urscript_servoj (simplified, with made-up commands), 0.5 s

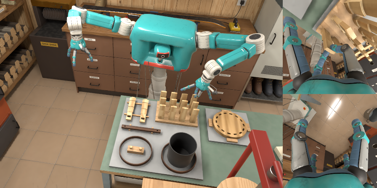R joints 97 85 -73 91 -71 105 -60, 441 -422 291, -1 -1 -100, -1 -100 1, 126, tips 0 -73 123, 72 0 123, 0 72 123, -72 0 123. L joints 104 84 -104 122 -69 61 57, 387 277 141, 3 -22 -97, 99 12 0, 6, tips 0 10 122, 92 0 112, 0 -10 122, -91 0 113. Torso joints 462. Base. Camera 1431 164 1060, -71 -15 -69, -25 97 5
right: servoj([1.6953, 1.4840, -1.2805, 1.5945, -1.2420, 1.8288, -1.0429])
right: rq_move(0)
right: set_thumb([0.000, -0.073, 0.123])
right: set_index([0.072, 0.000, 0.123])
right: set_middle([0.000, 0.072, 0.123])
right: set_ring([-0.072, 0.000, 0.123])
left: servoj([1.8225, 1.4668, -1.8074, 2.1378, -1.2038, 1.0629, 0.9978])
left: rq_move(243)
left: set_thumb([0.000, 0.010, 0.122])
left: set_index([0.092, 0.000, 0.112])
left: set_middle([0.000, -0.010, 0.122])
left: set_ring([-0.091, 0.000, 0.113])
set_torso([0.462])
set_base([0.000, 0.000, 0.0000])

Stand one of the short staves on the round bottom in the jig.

left: servoj([1.9525, 1.4978, -1.7800, 2.0999, -1.0798, 1.1902, 0.9718])
left: rq_move(255)
left: set_thumb([0.000, -0.015, 0.103])
left: set_index([0.083, 0.000, 0.118])
left: set_middle([0.000, 0.024, 0.092])
left: set_ring([-0.080, 0.000, 0.119])
